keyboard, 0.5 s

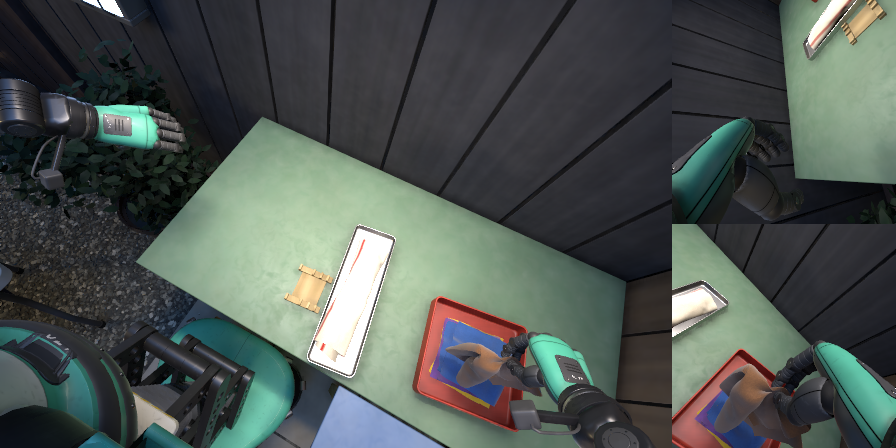R 337 565 15, -1 100 -1, 25 1 97, 0, tips 15 41 123, 24 54 125, 6 53 124, -10 43 56, -22 41 51. L -344 531 429, -2 87 49, -100 -1 -2, 52, tips 15 -14 124, 21 -80 125, 4 -80 125, -13 -81 121, -27 -83 109. Base. Camera 1560, 5 90 43, 100 -5 0

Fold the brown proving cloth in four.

R> a6 r2 w4 e1 L> d2 s1 k1 q1 l1 x6 thumb 0 -4 0 index 0 4 0 middle 0 4 0 ring 0 4 0 little 0 4 0
